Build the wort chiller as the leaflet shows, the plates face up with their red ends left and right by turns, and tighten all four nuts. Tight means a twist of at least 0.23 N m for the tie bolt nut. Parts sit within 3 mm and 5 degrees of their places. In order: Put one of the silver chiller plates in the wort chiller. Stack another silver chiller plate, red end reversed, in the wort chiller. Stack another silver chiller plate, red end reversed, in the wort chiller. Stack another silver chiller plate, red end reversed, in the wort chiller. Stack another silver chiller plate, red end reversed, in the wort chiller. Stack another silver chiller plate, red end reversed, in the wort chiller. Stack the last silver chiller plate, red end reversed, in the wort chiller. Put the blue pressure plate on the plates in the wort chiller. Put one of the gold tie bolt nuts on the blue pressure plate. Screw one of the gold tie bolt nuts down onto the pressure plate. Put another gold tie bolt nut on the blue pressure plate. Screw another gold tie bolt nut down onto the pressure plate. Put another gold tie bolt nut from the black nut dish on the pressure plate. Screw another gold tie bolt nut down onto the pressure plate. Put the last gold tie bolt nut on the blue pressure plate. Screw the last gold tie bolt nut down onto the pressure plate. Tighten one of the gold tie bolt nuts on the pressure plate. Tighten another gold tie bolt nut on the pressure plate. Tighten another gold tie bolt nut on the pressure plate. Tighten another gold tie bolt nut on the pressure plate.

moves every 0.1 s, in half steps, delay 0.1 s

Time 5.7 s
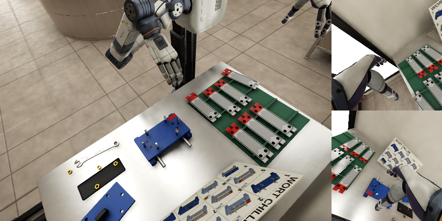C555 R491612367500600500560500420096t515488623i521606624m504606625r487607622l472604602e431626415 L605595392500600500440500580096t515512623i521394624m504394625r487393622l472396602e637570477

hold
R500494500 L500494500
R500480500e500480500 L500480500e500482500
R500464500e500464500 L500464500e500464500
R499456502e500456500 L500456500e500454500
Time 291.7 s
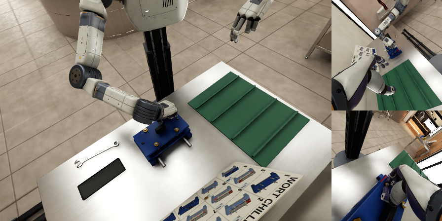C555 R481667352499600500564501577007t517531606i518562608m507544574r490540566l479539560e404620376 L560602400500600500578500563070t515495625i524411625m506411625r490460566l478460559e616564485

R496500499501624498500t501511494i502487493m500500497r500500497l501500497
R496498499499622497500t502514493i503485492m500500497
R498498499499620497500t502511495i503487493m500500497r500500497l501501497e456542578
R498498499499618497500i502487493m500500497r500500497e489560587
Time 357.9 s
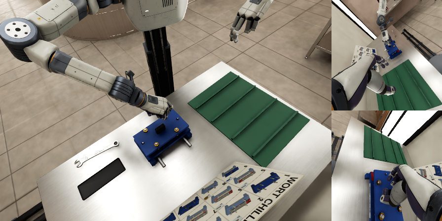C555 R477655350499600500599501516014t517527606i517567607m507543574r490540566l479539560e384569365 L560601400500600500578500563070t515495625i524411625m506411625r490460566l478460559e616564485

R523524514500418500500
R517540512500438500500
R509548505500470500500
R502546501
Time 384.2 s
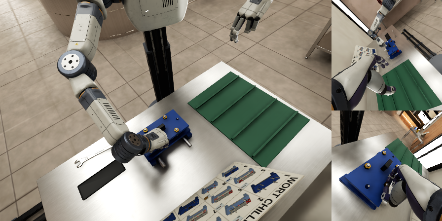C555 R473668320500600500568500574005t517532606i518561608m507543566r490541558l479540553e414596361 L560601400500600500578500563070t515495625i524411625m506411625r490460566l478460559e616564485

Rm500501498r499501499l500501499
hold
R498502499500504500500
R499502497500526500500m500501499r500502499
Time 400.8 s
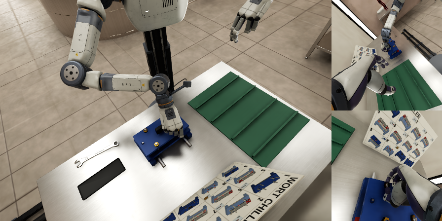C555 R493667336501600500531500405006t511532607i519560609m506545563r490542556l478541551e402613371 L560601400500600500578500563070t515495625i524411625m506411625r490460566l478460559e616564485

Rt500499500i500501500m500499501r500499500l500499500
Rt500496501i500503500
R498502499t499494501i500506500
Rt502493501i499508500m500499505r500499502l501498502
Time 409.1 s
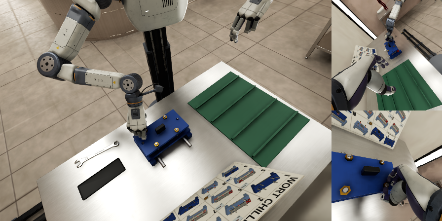C555 R459667337500600500504500400008t517531607i518563608m506543574r490540566l479539560e377609382 L560601400500600500578500563070t515495625i524411625m506411625r490460566l478460559e616564485

Ri500495500
Ri501495500
Rt500507497i501494496m500500499r500500499l500500499
Rt501515493i502489492m500500497r500500497l501500497
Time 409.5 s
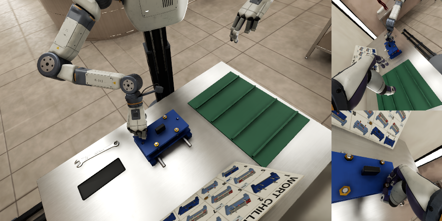C555 R459668336500600500504500400008t517528607i519558608m506543574r490540566l479539560e377609382 L560601400500600500578500563070t515495625i524411625m506411625r490460566l478460559e616564485

Rt502519491i503484489
Rm500500497r500500497l501501497
Rt502519490i504481488m500500497r500500497l501500497
Rm500500497l500500498
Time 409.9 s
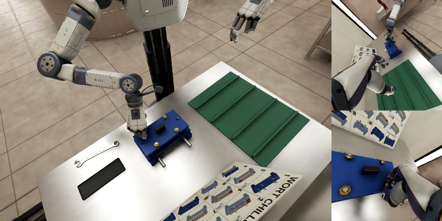C555 R459668337500600500504500400005t518532607i519559608m507543570r490540562l479539556e377609382 L560601400500600500578500563070t515495625i524411625m506411625r490460566l478460559e616564485

R502502501500512500500m500500497r500500497l500500498
R500502500500538500500
R500502500500558500500i504480487m500500497r500501497l500501498
R500502500500566500500
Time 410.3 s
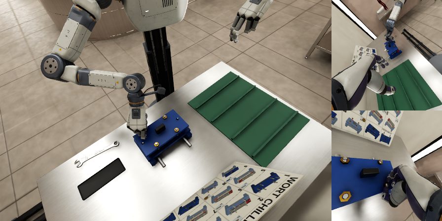C555 R459668337501600500488500401005t515532607i519559609m507543567r490540559l479540554e379611382 L560601400500600500578500563070t515495625i524411625m506411625r490460566l478460559e616564485

R497504501500554500500e547526490
R496504501502530501500t508518489i504480486m500501498r499501499l500501499
R496504501501512503500
hold
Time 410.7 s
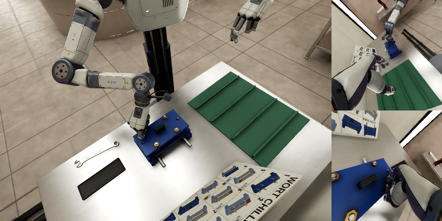C555 R460667337501600500460500408005t511532607i519560609m507544564r490542557l478541552e388616380 L560602400500600500578500563070t515495625i524411625m506411625r490460566l478460559e616564485

Rm500501499r500501499l500501499
Rt508515492i502484490
Rt503505498i501494497
Rt499499500i499501500m500499501r500499501l500499501
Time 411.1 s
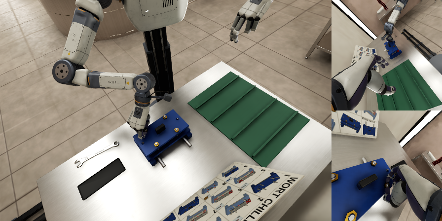C555 R459667337500600500459500409006t512532607i521559609m507545563r490542556l478542551e388616380 L560601400500600500578500563070t515495625i524411625m506411625r490460566l478460559e616564485

Rt498496501i498504500
Rt499494501i499506500
Rt502492500i498509500m500499505r500500502l500500502
Rt505493500i497508499m500499507r500499506l500500503
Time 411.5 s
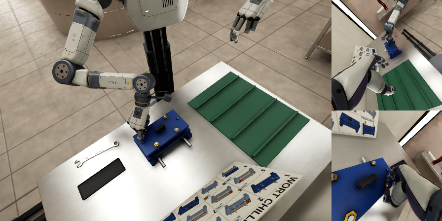C555 R459668337500600500459500409012t511528608i519564609m507544564r490541557l478541552e388616380 L560601400500600500578500563070t515495625i524411625m506411625r490460566l478460559e616564485

Rt507496499i498506499m500499507l500500503
R500500500t504500499i498503499m500500505l501498505
Rt502502499i500499499m500501504r500500504l501498505
R500494500t500507498i501493498m500501501r500500501l501499502
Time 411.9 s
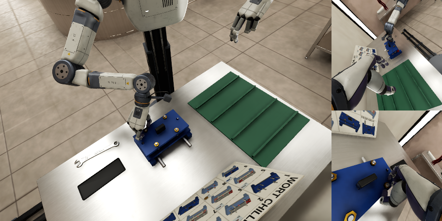C555 R459668337500600500459500409019t517523607i517571607m507543572r490540563l478540557e388616380 L560601400500600500578500563070t515495625i524411625m506411625r490460566l478460559e616564485

R500474500t501512496i502488496m500500497r500501498l501501498
R502450501500494500500t500501500i500499501m500500501r500500501l500500501
R507438504500470500500t500501500i500499501m500500501r500500501l500500501
R514440509500442500500t500495502i499505502m500500502r500500502
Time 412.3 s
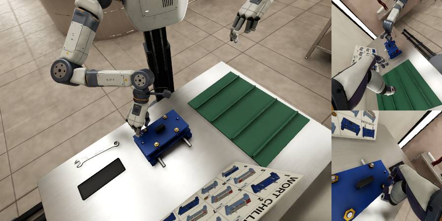C555 R459661337500600500462500408009t517530605i518564606m507543573r490540564l479539559e388615379 L560601400500600500578500563070t515495625i524411625m506411625r490460566l478460559e616564485

R520462515500414500500m500500501r500500501l500500501
R525486521500398500500e435448513
R529498522501390498500i500501501e438446516
R529500522501390498500e450446511
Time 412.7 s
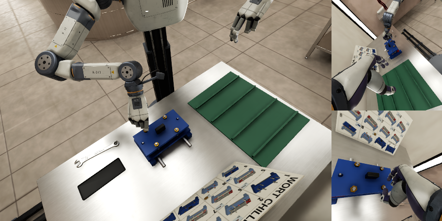C555 R464655340499600500522500402014t517527606i517567607m507543574r490540566l478539560e378606380 L560601400500600500578500563070t515495625i524411625m506411625r490460566l478460559e616564485

R527500519501392498500e465452505
R527500519501394498500e481454494
R526500517501402498500e497456482
R525500514501408498500e512468477
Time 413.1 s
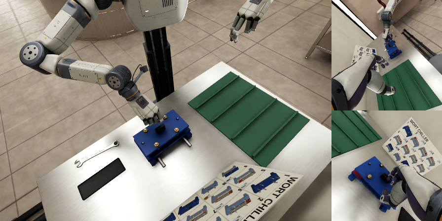C555 R469655345499600500583501444014t517527606i517567608m507543574r490540566l478539560e371596381 L560601400500600500578500563070t515495625i524411625m506411625r490460566l478460559e616564485

R523500514501410498500
R525500514501410498500
R524500516503408499500
R528500517503402499500
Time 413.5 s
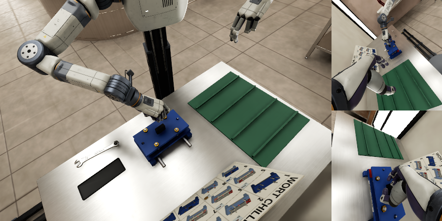C555 R474655348499600500600501503014t517527606i517567608m507543574r490540566l478539560e375592375 L560601400500600500578500563070t515495625i524411625m506411625r490460566l478460559e616564485

R529502520500396500500
R527516519500400500500
R524528516500410500500
R514542509500444500500
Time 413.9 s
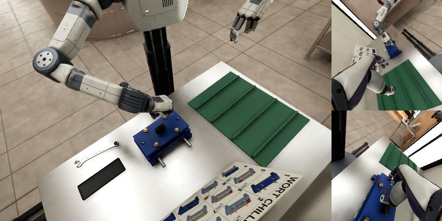C555 R479657352500600500575500567014t517527606i517567608m507543574r490540566l478539560e390596368 L560601400500600500578500563070t515495625i524411625m506411625r490460566l478460559e616564485

R505550504500476500500e533518494
R497546501
R499534502
R500518500
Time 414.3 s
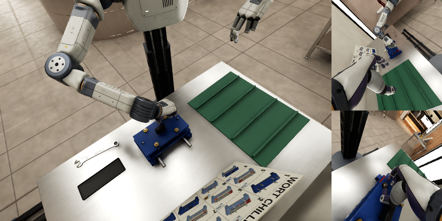C555 R481666352500600500562500579014t517527606i517567608m507543574r490540566l478539560e398600366 L560601400500600500578500563070t515495625i524411625m506411625r490460566l478460559e616564485

hold
hold
R500500500
hold
R498502499t500505500i500495500
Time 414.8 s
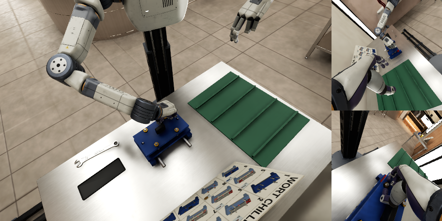C555 R481667352500600500562500579014t517527606i517567608m507543574r490540566l478539560e399601366 L560601400500600500578500563070t515495625i524411625m506411625r490460566l478460559e616564485

R500506500
Ri501495500
Rt500502500i501495500
Ri501495500
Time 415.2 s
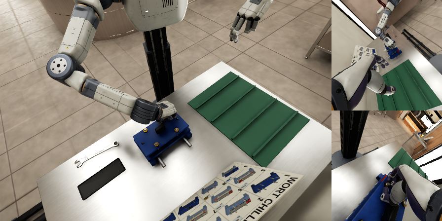C555 R481668353500600500562500579007t517531606i518562608m507543574r490540566l478539560e399601366 L560601400500600500578500563070t515495625i524411625m506411625r490460566l478460559e616564485

Rt500500499i500497498
Rt501508495i502491494m500500498r500500498l501500498
R499502497t502515492i503485490m500500497r500500497
Rt502516492i503484490m500500497r500500497l501500497
Rt502518491i503481489m500500497r500500497
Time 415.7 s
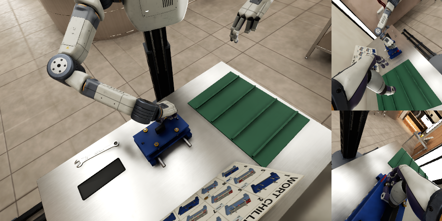C555 R481668353500600500562500579005t518532606i519560608m507544572r490540564l479539558e399601366 L560601400500600500578500563070t515495625i524411625m506411625r490460566l478460559e616564485

Rm500500497r500500497l501500497
R498502499500504500500m500500497r500500497
R498502499500526500500m500500497r500500497l500500498
R499502497500548500500t502518490i503481488m500500497r500501497l500500498
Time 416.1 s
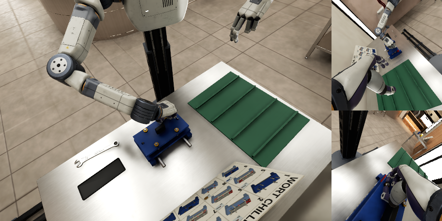C555 R481668353500600500564500577005t518533606i519560608m507544568r490540560l479539555e399601366 L560601400500600500578500563070t515495625i524411625m506411625r490460566l478460559e616564485

R499502497500562500500
R499502497500562500500m500500497r500501498l500501498e452492518
R499502496501542498500
hold
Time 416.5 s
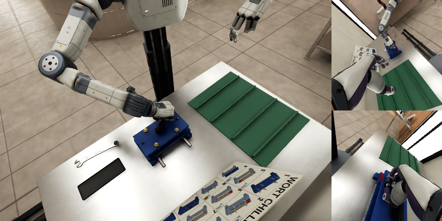C555 R480667353500600500588500547005t513533607i519561609m507544564r491541557l479540552e390601370 L559601400500600500578500563070t515495625i524411625m506411625r490460566l478460559e616564485

Rt508518489i503480487m500501499r499501499l500501499
hold
hold
Rt504510495i501489494
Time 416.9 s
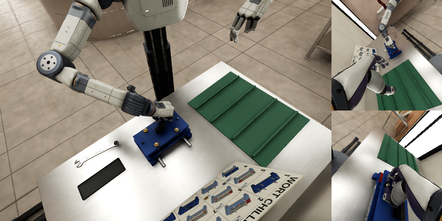C555 R480667353500600500589500545005t513533607i519561609m507545563r490542556l478541551e388601370 L560601400500600500578500563070t515495625i524411625m506411625r490460566l478460559e616564485

Rt501500500i501500500m500499500r501500500
Rt500498500i500502500
Rt500495502i500504500
Rt500492501i499507499m500500503r500499502l500499502
Rt502496500i498507499m500500506r500497503l501497503
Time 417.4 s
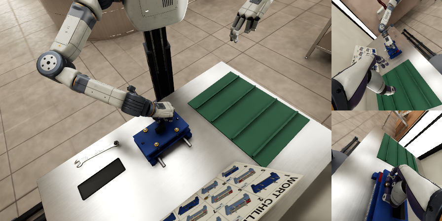C555 R481668352500600500590500544008t513531607i519563609m507544563r491542556l478541551e388601370 L560601400500600500578500563070t515495625i524411625m506411625r490460566l478460559e616564485

Rt504498499m500499507r499499506l500499505
Ri499500500m500500506r499500504l500499503
Rt502501499i500498500m500500505r500500503l500499503
Rr500500502l500500502
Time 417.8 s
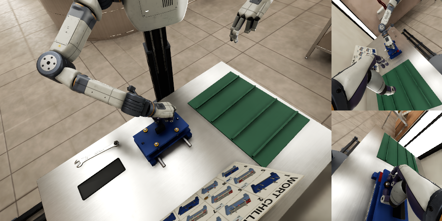C555 R481668352500600500590500544015t516526607i517569608m507543571r490540562l478539556e388601371 L560601400500600500578500563070t515495625i524411625m506411625r490460566l478460559e616564485

R500484500r500500502l501500502
R500456500r500500502
R495438482500498500500r500500502l501500502
R487438450499494502500r500500502
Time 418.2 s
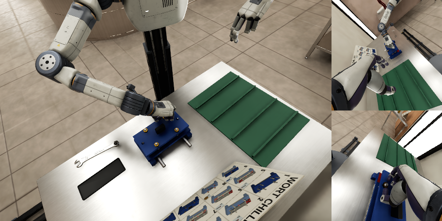C555 R481664352500600500590500544013t517527606i517567608m507543574r490540564l479539558e387599370 L560601400500600500578500563070t515495625i524411625m506411625r490460566l478460559e616564485

R479456415499490502500
R474478391502486501500
R472500384502484501500e557492472
R475516389500484500500e570496472
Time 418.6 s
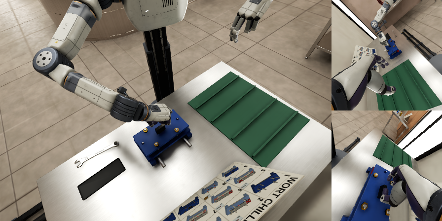C555 R477655337500600500587500549013t517527606i517567608m507543574r490540566l479539560e391595367 L560601400500600500578500563070t515495625i524411625m506411625r490460566l478460559e616564485

R482532414498488499500e566504479
R489550456
R495554488
R498546499499500502500
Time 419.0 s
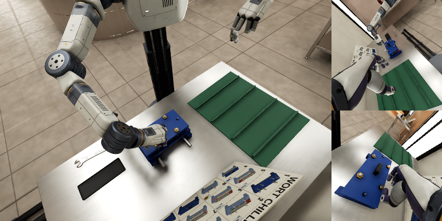C555 R473661320501600501583499556013t517527606i517567608m507543574r490540566l479539560e403596363 L560602400500600500578500563070t515495625i524411625m506411625r490460566l478460559e616564485

R500528500
hold
hold
hold
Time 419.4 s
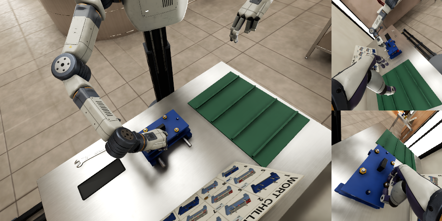C555 R472667320500600500583500556013t517527606i517567608m507543574r490540566l479539560e406599363 L560601400500600500578500563070t515495625i524411625m506411625r490460566l478460559e616564485

hold
R498504499t501505500i501495500
R500506500
R500506500i500495500
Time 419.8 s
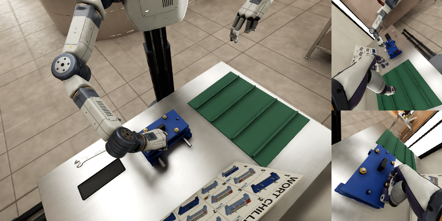C555 R472668320500600500583500556010t517530606i518565608m507543574r490540566l479539560e405599364 L560601400500600500578500563070t515495625i524411625m506411625r490460566l478460559e616564485

Ri500495500
Rt500496500i500495500
Rt500503498i501494497m500500499r500500499l500501499
Rt501511494i502489493m500500497r500500497l500500497
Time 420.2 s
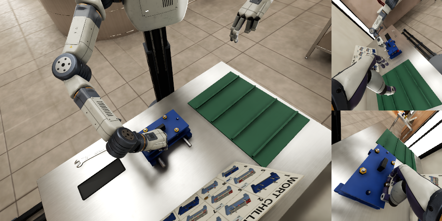C555 R473668320500600500583500556007t518530606i518560608m507543574r490540566l479539560e406600364 L560601400500600500578500563070t515495625i524411625m506411625r490460566l478460559e616564485

Rt502518491i504484489
Rt502516492m500500497r500500497l501500497
Rt502518491i504481489m500500497r500500497
Rm500500497r500500497l501501498
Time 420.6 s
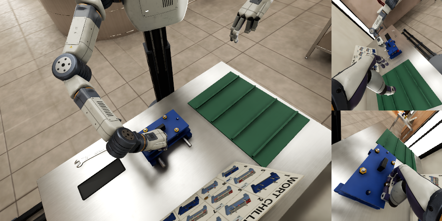C555 R473668320500600500583500556005t518532606i518560608m507543570r490540562l479539556e406600364 L560601400500600500578500563070t515495625i524411625m506411625r490460566l478460559e616564485

R499502497500514500500i504481488m500500497r500500497l500500498
R499502497500538500500m500500497r500500497l500500498
R497502497500558500500
R496502499500566500500m500500497r500501498l500501498e435496519
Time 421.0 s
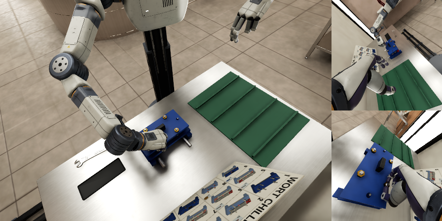C555 R473668320500600500591500542005t517533606i519560608m507543566r491540559l479539554e402600365 L560601400500600500578500563070t515495625i524411625m506411625r490460566l478460559e616564485

R498502499500552500500
R499502497501528498500
R499502497m500501499r499501499l500501499
hold
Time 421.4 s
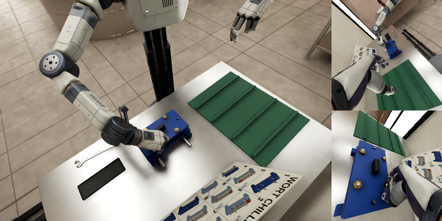C555 R472668320500600500599500515005t516533606i519560608m507543564r491541557l479540552e393599368 L560601400500600500578500563070t515495625i524411625m506411625r490460566l478460559e616564485

hold
R499502497499536502500t504518490m500501500r500501499l500501499
R499502497500566500500
R499502497499554497500
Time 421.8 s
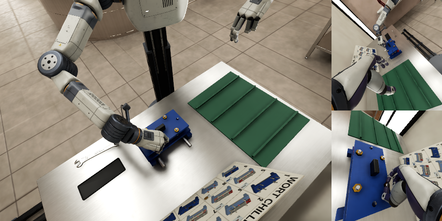C555 R472668320499600500600501500005t515533606i519560609m507545563r490542556l478542551e391599368 L560601400500600500578500563070t515495625i524411625m506411625r490460566l478460559e616564485

hold
R500502494500506500500
Rt509518489r500501500
hold
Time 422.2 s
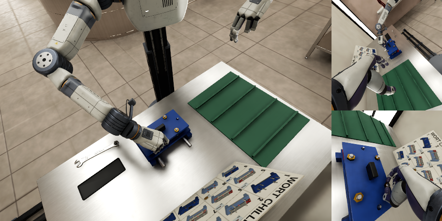C555 R472668320500600500599500484006t513533607i519560609m507545563r490542556l478542551e387598370 L560601400500600500578500563070t515495625i524411625m506411625r490460566l478460559e616564485

Rt505510495i501490494
R497498495500500500500t499500500i500499500r500499500
R499496496500498500500t500498500i500502500
R500498494500494500500t500495502i500504500
R501500498500474500500t501493501i499507499m500499503r500499502l500499501
R500500500500440500500t503497499m500499507r500501504l501497503
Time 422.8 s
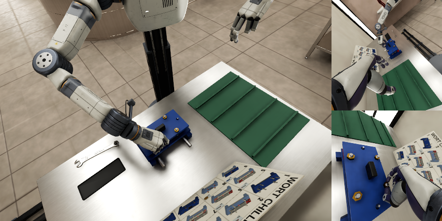C555 R472667320500600500599500486009t513530607i519563609m507545563r490542556l478542551e387598370 L560601400500600500578500563070t515495625i524411625m506411625r490460566l478460559e616564485

R501498503500432500500i498502499m500498507r500499505l500499504e551504479
R504498501500458500500t503501499m499500506l500499503
Rm499500504r500498504l500499505
Rm500500503
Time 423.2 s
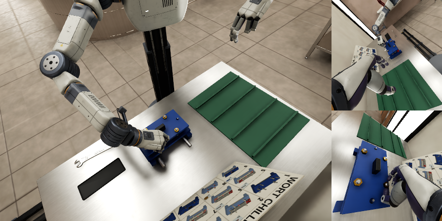C555 R472667320500600500597500522014t516527606i517567608m507543571r490541561l478540555e394599367 L560601400500600500578500563070t515495625i524411625m506411625r490460566l478460559e616564485

Rt501500500m500500502l501500504
R500500500t501504500i501495500r500500503
R501504498
R501508498t501504500i501495500
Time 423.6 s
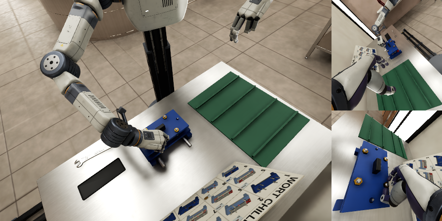C555 R472667320500600500597500523012t517528606i517566608m506543574r490540564l479539559e395599367 L560601400500600500578500563070t515495625i524411625m506411625r490460566l478460559e616564485

Rt500502500i500495500
Rt500502500i500495500
Rt500500499i500498499
Rt501507496i502492495m500500498r500501498l500500498
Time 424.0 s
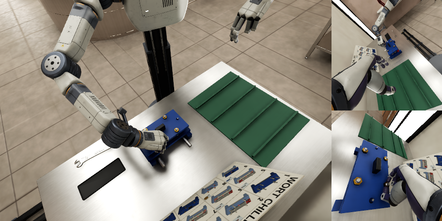C555 R472668320500600500597500523006t517532607i518561608m506543574r490540566l479539560e395599367 L560601400500600500578500563070t515495625i524411625m506411625r490460566l478460559e616564485

Rt502514492i503485490m500500497r500500497
Rt502516491i504483489m500500497l501500497
Rt501517491i502481489m500500497r500500497
Rt502517491m500500497r500500497l501500498
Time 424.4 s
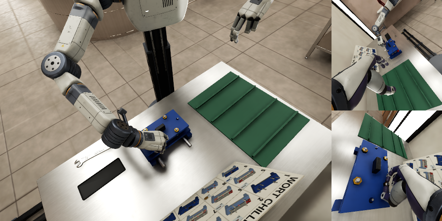C555 R472668319500600500597500523004t518533605i521560608m506543571r490540564l479539558e395599367 L560602400500600500578500563070t515495625i524411625m506411625r490460566l478460559e616564485

Rm500500497r500500497l500500498
R499502497502512501500t504518490i504481488m500500497r500500497l500500498
R499502497500536500500
R498502499500556500500m500500497r500501497l500501498
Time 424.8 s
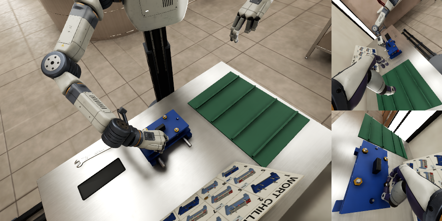C555 R472668320500600500598500521005t517533606i518560608m506544567r491540560l479539555e395599367 L560601400500600500578500563070t515495625i524411625m506411625r490460566l478460559e616564485

R496502499500566500500
R499502497501556498500
R499502496499532497500m500501498r499501499l500501498
hold
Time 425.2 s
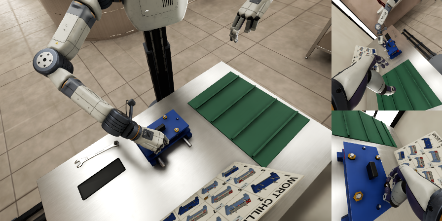C555 R472668320500600501598500483005t512533607i519561609m506544564r491541558l479540553e387597370 L560601400500600500578500563070t515495625i524411625m506411625r490460566l478460559e616564485

R498502493500504500500
Rt510519489r500501499
Rt508515492i502484490
Rt504506497i501493497
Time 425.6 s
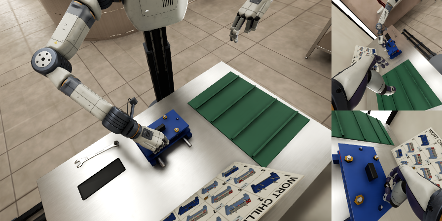C555 R472668320500600500598500478005t512532607i519561609m506545563r490542556l478541551e386597370 L560601400500600500578500563070t515495625i524411625m506411625r490460566l478460559e616564485

Rt499499500i499501500r500499501
Rt498497500i498503500
R499502497t498495500i499505500
Rt502494501i499508499m500499505r500499502l501498502
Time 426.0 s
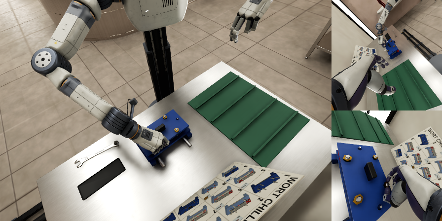C555 R472668320500600500597500477008t512530607i520562609m506545563r490541557l478541551e386597370 L560601400500600500578500563070t515495625i524411625m506411625r490460566l478460559e616564485

Rt504497500m500500506r500499506l500498505
Ri498505499m500500507l500499504
Rt503501499i498500499m500500506l500500503
Ri499498500m500499505r500500502
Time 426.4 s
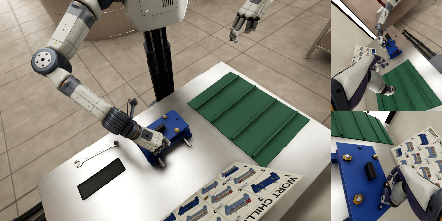C555 R472668320500600500597500477016t515526607i518570608m506544570r490540562l478540555e386597370 L560601400500600500578500563070t515495625i524411625m506411625r490460566l478460559e616564485

R500496500r500500502l500500502
R500478500t501500500r500500502e496482494
R502454501500502500500i500499500r500500502l500500502
R518438514500514500500
